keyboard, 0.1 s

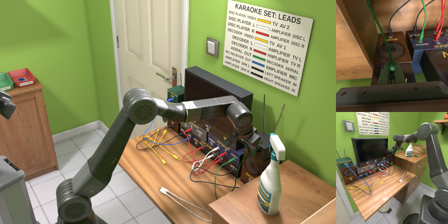R 338 815 1103, 35 90 25, -57 0 82, 11. Base. Camera 1822, 0 49 87, 100 1 0

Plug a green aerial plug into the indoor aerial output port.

> z10
